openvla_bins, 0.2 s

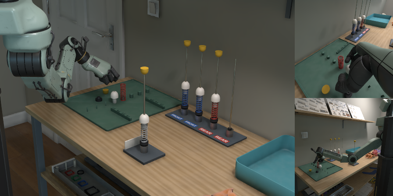R -190 -90 2276, 22 58 79, 87 25 -43, 25, tips 22 25 129, 22 87 130, 8 52 89, -13 48 80. Base. Camera 947, 1 -92 -40

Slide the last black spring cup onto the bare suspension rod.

104 154 135 120 131 126 56 128 128 128 128 128 128 128 128 128 128 128 128 128 128 128
